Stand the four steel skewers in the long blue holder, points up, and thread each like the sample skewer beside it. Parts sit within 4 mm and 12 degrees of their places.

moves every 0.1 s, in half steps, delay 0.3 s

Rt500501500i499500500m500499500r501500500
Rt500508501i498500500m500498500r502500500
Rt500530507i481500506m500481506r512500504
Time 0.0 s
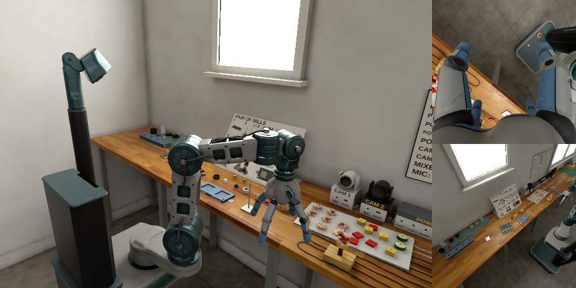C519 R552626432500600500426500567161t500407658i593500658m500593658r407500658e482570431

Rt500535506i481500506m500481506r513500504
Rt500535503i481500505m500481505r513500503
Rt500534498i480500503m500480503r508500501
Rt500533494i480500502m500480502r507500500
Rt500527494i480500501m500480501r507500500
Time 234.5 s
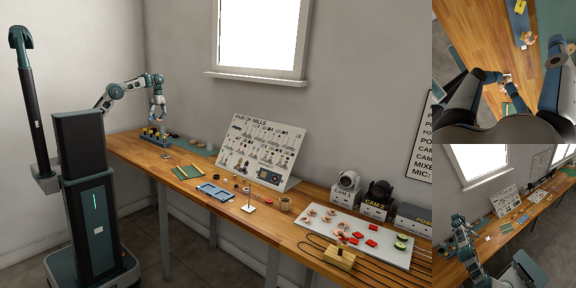C519 R396614722495600498595504470014t500484657i611500649m500517657r390500649e341565684

B533500499
B528500499
B524500499
B520500499
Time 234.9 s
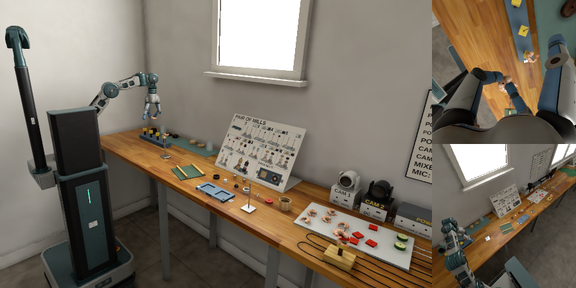C519 R387614731495600498595504470014t500484657i611500649m500517657r390500649e330565696

B516500500
B511500500
B507500500
hold
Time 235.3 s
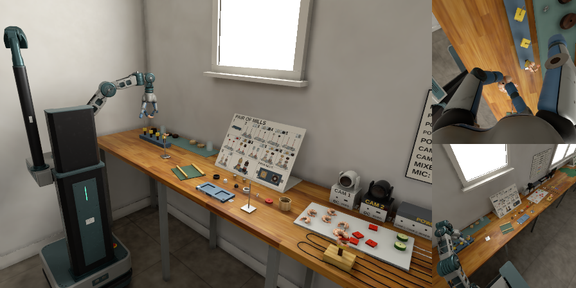C519 R381614737495600498595504470014t500484657i611500649m500517657r390500649e324565702

hold
hold
R504514514502500494500
R509530532505496491500
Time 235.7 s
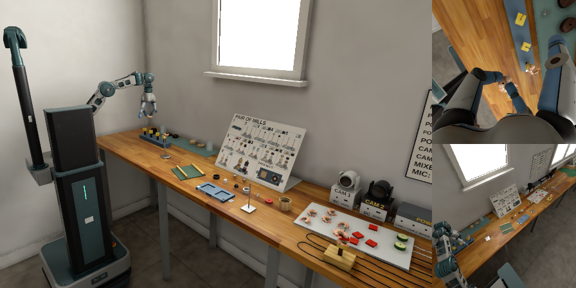C519 R380614739495600498595504469014t500484657i611500649m500517657r390500649e323565704

R514546548504488493500
R519552552501480496500
R519548548501480498500
R513538538501484498500t500504498m500494497e524518516
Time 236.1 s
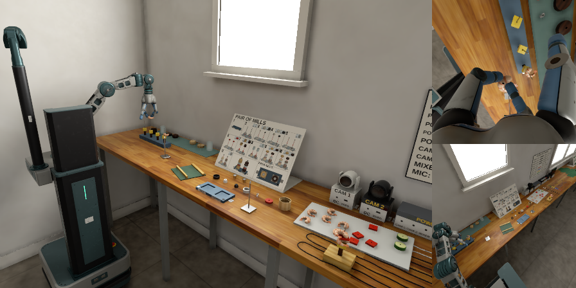C519 R382621746499600500597501475014t500484657i611500649m500517657r390500649e323567706

R508524528501488498500i498500501r502500501e518512510
R505516516500492500500e513510506
R504508508t500502499i499500501m500495498r501500500e508504502
Ri501500500r499500499e502500501
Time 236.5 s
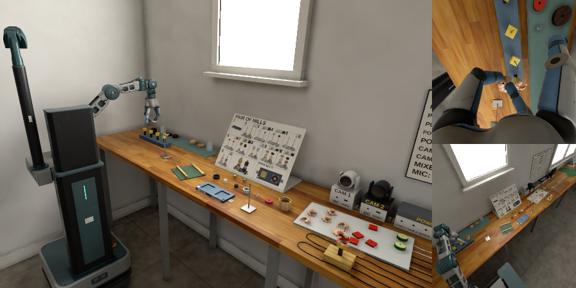C519 R385628753500600500599500485013t500485657i610500649m500517657r390500649e328571710

Ri502500499r498500499
Rt500503499r498500499
hold
hold
R511504512501500498500e510526514
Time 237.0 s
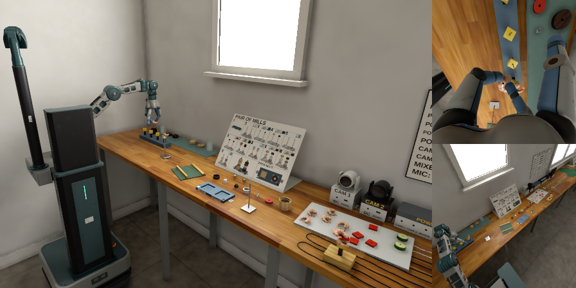C519 R385629754500600500599500486014t500484657i611500649m500517657r390500649e329572710

R522508524501500496500e524546522
R526514529501500496500e531552522
R524516524499500496500e531546514
R515518513e517530505
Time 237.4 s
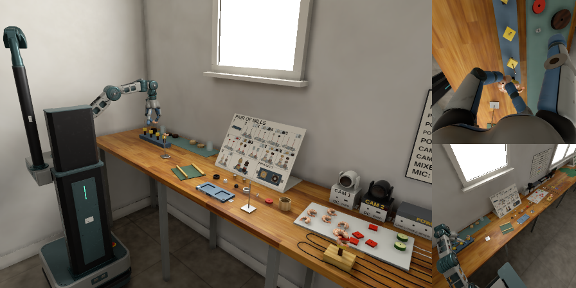C519 R387629755500600500599500487013t500484657i611500649m500517657r390500648e331577712

R506520506501500498500e504514501
R499524502e496510501
R498532499e491520501
R500548500e492538506
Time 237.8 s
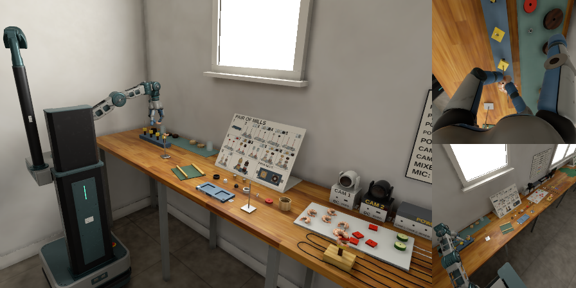C519 R391633759503600500599497487013t500484657i611500649m500517657r390500648e335584715

R498560499
R500556500
R500546500
R500532500
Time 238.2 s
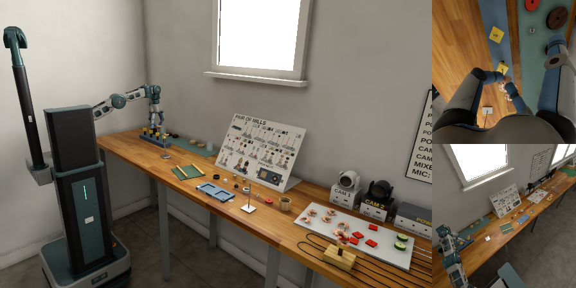C519 R391641759503600500599497487013t500484657i611500649m500517657r390500648e334591716

R498522499
hold
hold
R500500500
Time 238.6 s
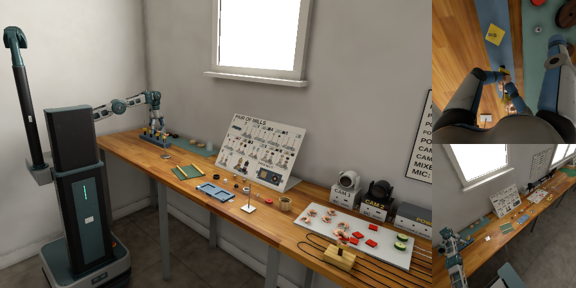C519 R391650759503600500599497487013t500484657i611500649m500517657r390500648e334598716

hold
hold
Rt500501500m500498499
Rt500501500m500499500
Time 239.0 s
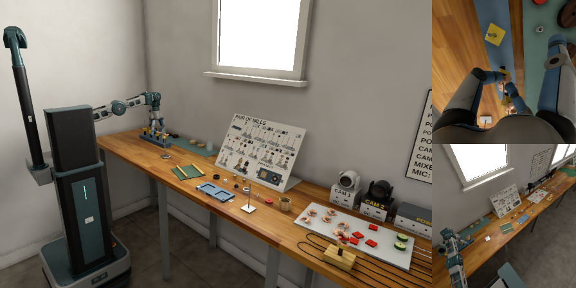C519 R391650759503600500599497487013t500484657i611500649m500516657r390500648e334599716

Rt500498500m500502500
Rt500497500m500503500
hold
Rt500499500
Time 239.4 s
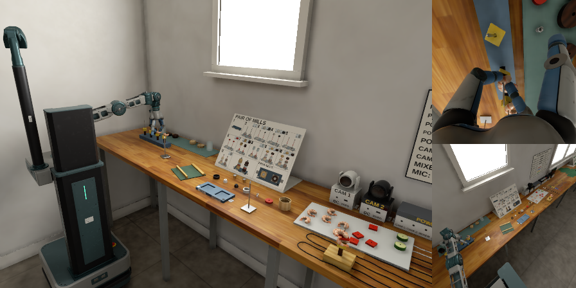C519 R391650759503600500599497487014t500484658i611500649m500517658r390500648e334599716

R501488498
R501466498m500501500
R503444484500498500500m500501500
R506426460500496500500i506500496r494500496
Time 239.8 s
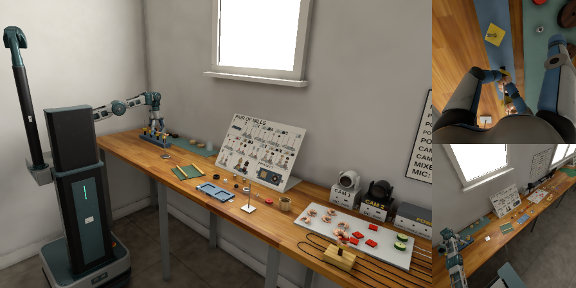C519 R391650759503600500599497487019t500481658i611500649m500519657r390500648e334598716

R508422433503494499500i509500493r491500493
R510428413503492499500i510500492r490500492
R510436407501490498500i507500494r492500494
R513440406501490498500t500499500i505500496r495500496
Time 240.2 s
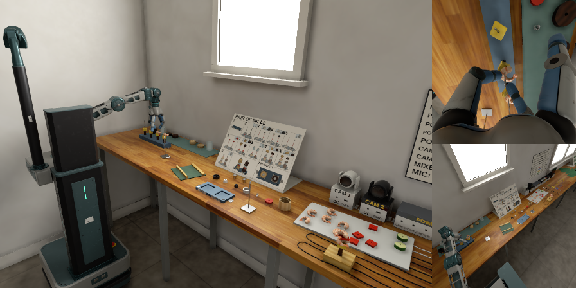C519 R392638754503600500599497489020t500481658i614500647m500520657r387500647e332584711

R514444410500490500500i503500497r497500497
R511448418500492500500
R510456430500494500500
R507466445500494500500m500499500
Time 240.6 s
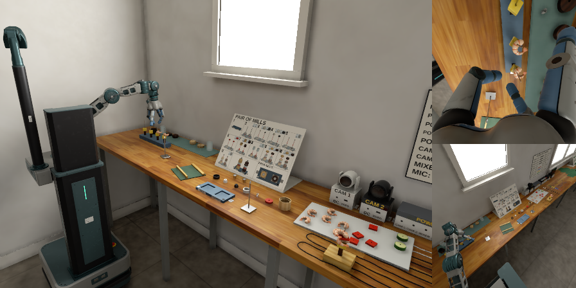C519 R394623733505600502600495496021t500480658i623500639m500520657r377500639e329571699

R504474459
R504484474502498501500
R500492485
R500496492
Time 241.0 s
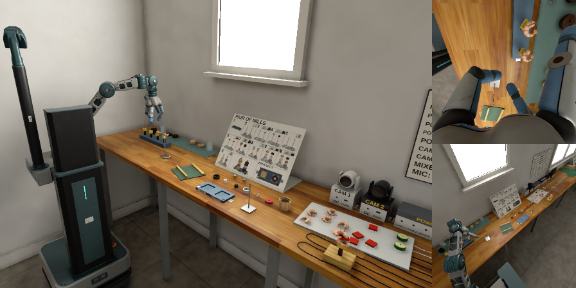C519 R396616721506600503600494501021t500480658i624500639m500520657r376500638e328562691

hold
hold
hold
hold
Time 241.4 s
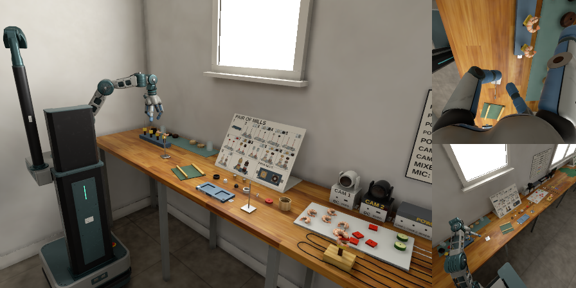C519 R396614719505600504600494501020t500480658i624500639m500519657r376500638e329560688

B498500500
B495500500
B491500500
B486500500
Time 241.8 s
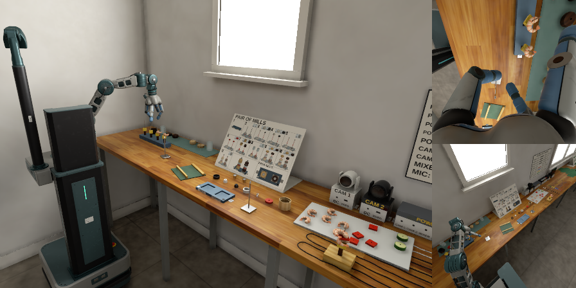C519 R396614719505600504600495501020t500480658i624500639m500519657r376500638e329560688

B482500501
B478500501
B474500501
B471500501
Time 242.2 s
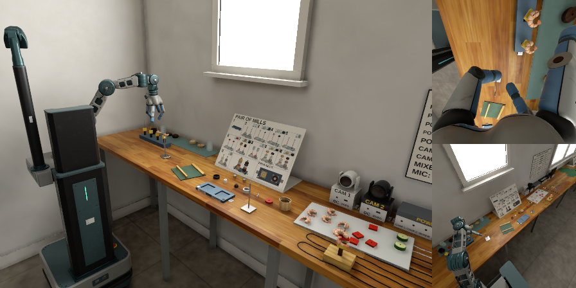C519 R400614714505600504600495501020t500480658i624500639m500519657r376500638e333560684

B467500501
B463500502
B460500502
B456500502
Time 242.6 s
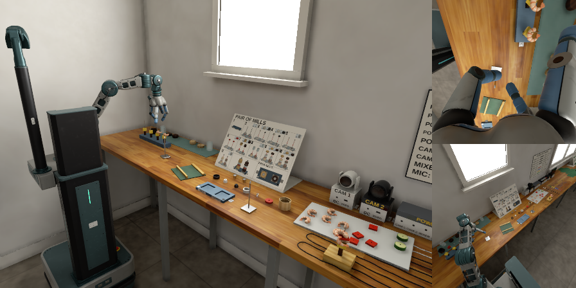C519 R409614706505600504600495501020t500480658i624500639m500519657r376500638e341560675

B453500502
B450500502
B447500502
B444500502
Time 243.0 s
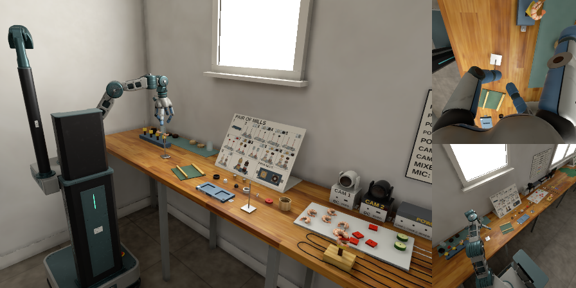C519 R421614693505600504600495502020t500480658i624500639m500519657r376500638e354560662

B441500503
B439500503
B437500503
B434500503
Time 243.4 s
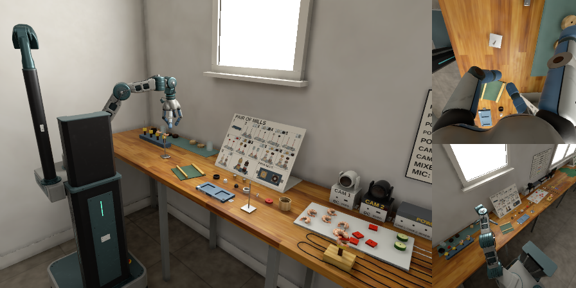C519 R438614676505600504600495502020t500480658i624500639m500519657r376500638e371560644

B432500503
B431500503
B429500503
B428500503
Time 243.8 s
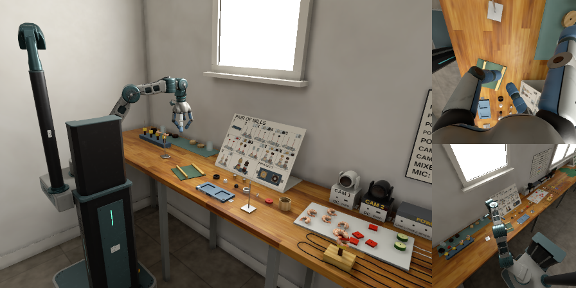C519 R457614656505600504600495503020t500480658i624500639m500519657r376500638e390560625

B427500503
B426500503
B425499503
B424499503
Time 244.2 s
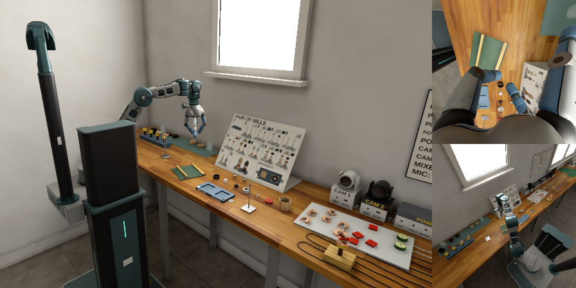C519 R481614632505600504600495504020t500480658i624500639m500519657r376500638e412560603

B424500502
B424500501
B424500502
B425500503
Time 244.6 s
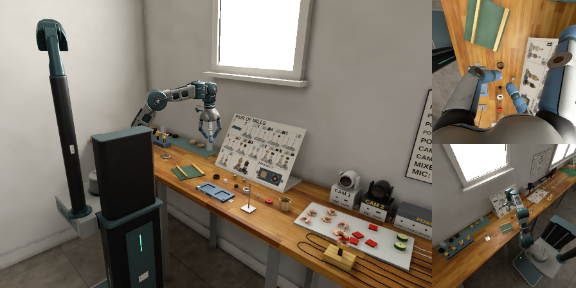C519 R504614610505600504600495505020t500480658i624500639m500519657r376500638e435560580

B426500503
B426500503
B427500503
B428500503
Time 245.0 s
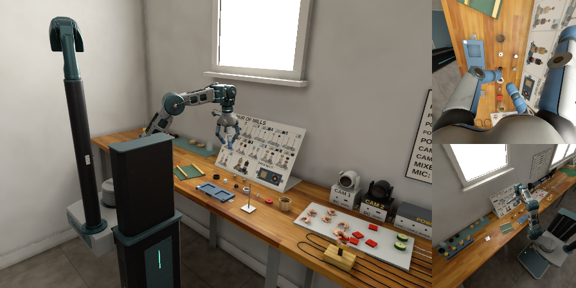C519 R524614591505600504600495505020t500480658i624500639m500519657r376500638e458560557

B430499503
B432499503
B433500502
B435500500
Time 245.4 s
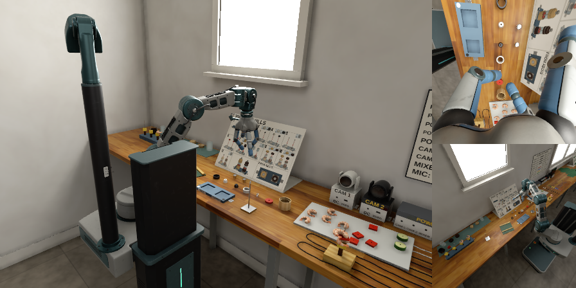C519 R546614570505600504600495507020t500480658i624500639m500519657r376500638e480560536

B438500502
B440500502
B443500502
B445500502
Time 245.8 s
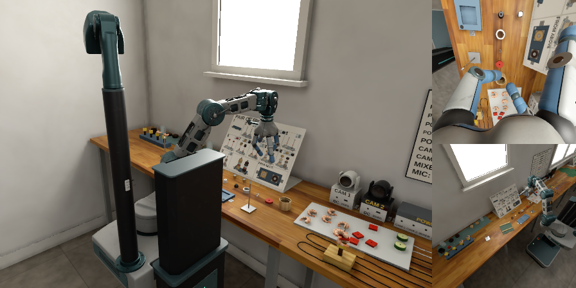C519 R569614549505600504600495507020t500480658i624500639m500519657r376500638e501560517

B448500503
B452500503
B455500502
B458500501
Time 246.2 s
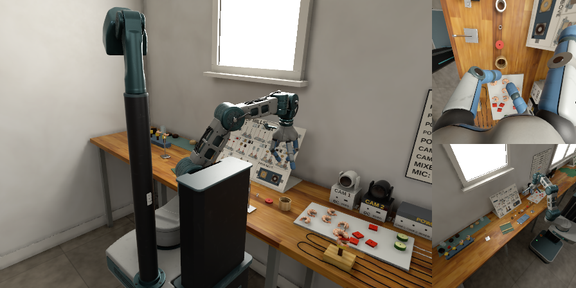C519 R585614534505600504600495508020t500480658i624500639m500519657r376500638e518560501

R500500500 B461500501
B465500501
B469500502
B473500501
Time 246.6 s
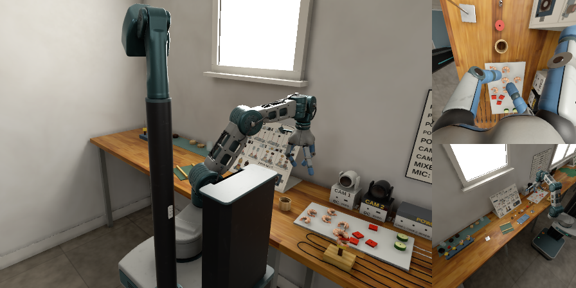C519 R597614524505600504600495508020t500480658i624500639m500519657r376500638e532560489

B476500501
B480500501
B484500501
B488500500
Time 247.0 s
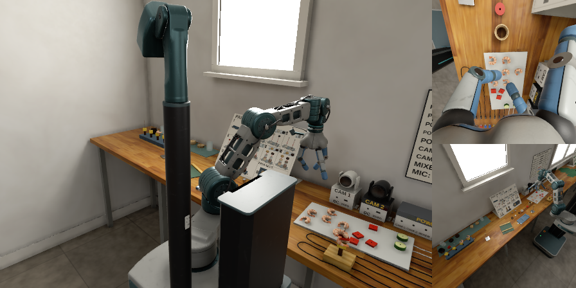C519 R606615516505600504599495508020t500480658i624500639m500519657r376500638e540560481

B492500500
hold
hold
hold
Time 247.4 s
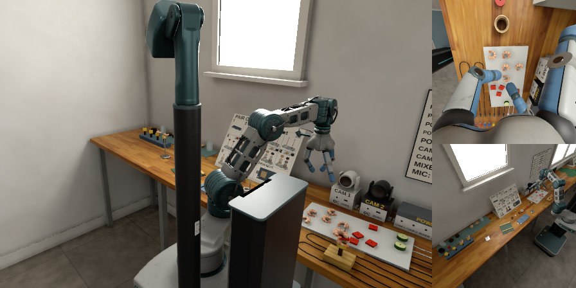C519 R610615512505600504599495509020t500480658i624500639m500519657r376500638e544560477

hold
hold
hold
R507518490500498500500
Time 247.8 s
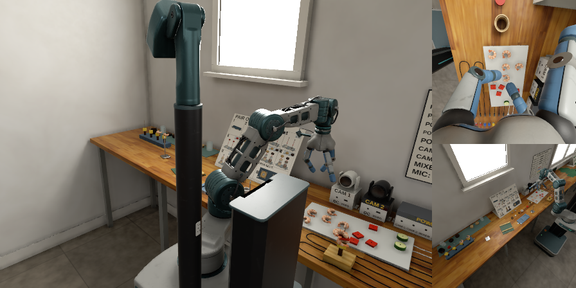C519 R610615512505600504599495509020t500480658i624500639m500519657r376500638e544560477

R518538476500496500500
R529560461501494498500
R537574449501494498500
R541584442501492498500
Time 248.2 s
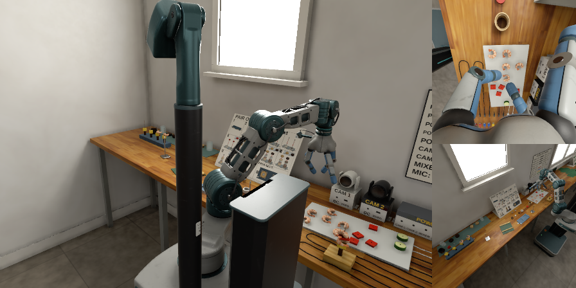C519 R611618510505600504599495510020t500480658i624500638m500519657r376500638e545562478

R544588440501492498500
R544588440501492498500
R543586444501492496500
R540580447501494496500
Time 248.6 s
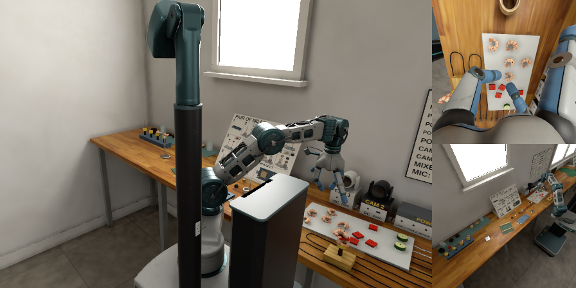C519 R619635499505600506599494516020t500480658i624500638m500519657r376500638e548575476

R535570454501494498500
R528556463501494498500
R524544472
R515530479501498498500
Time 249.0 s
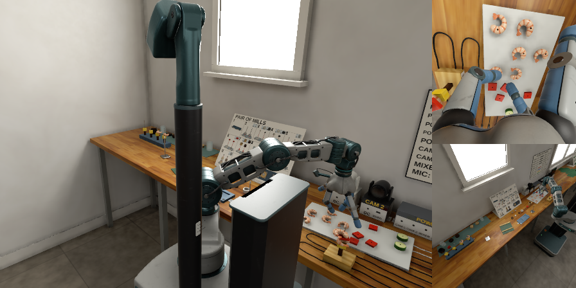C519 R628653487506600507597493521020t500480658i624500638m500519657r376500638e553587472

R511520487
hold
R501502498
hold
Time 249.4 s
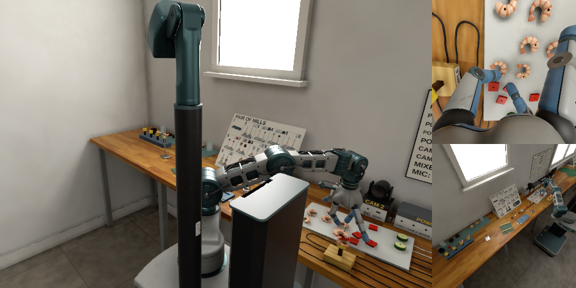C519 R631659484506599508597492523020t500480658i624500638m500519657r376500638e556591470

hold
hold
R500518500500502500500e499518502
R501534498500504500500
R501542498500506500500
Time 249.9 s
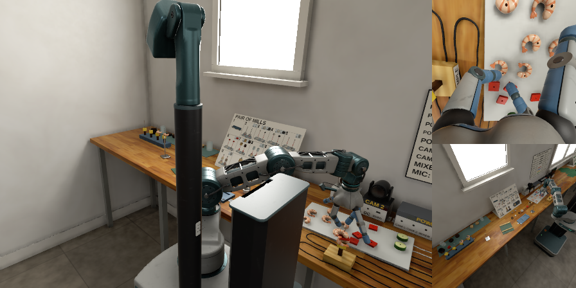C519 R631659484506599508597492523020t500480658i624500638m500519657r376500638e556591470

R503536499
R502528501498504499500
R500520500
hold
